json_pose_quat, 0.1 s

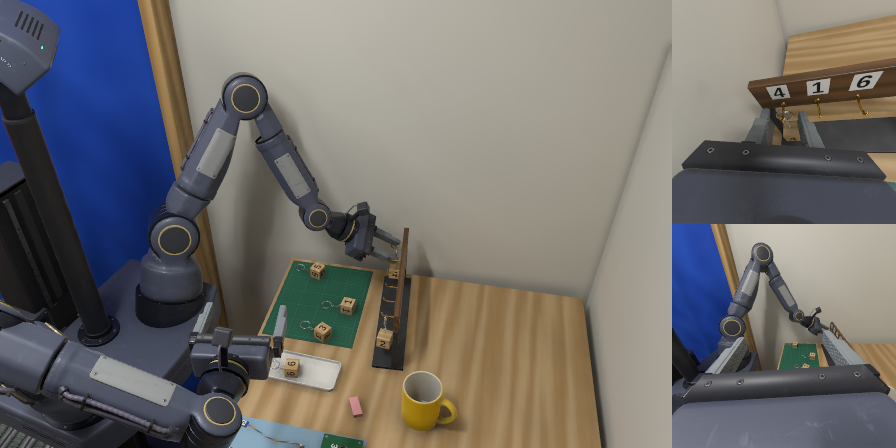R 413 -51 1174, -33 94 -7, 94 33 1, 110. L 489 474 925, 76 37 -54, 24 -92 -31, 40. Camera 841 -616 1883, -33 72 -61, 91 41 -2
{"right": {"position": [0.413, -0.051, 1.174], "rotation": [0.556, -0.420, -0.599, -0.396], "gripper": 0.110}, "left": {"position": [0.489, 0.474, 0.925], "rotation": [0.193, -0.876, -0.037, -0.441], "gripper": 0.040}}

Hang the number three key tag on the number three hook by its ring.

{"right": {"position": [0.414, -0.051, 1.174], "rotation": [0.555, -0.420, -0.599, -0.396]}, "left": {"position": [0.484, 0.472, 0.926], "rotation": [0.193, -0.875, -0.038, -0.442]}}
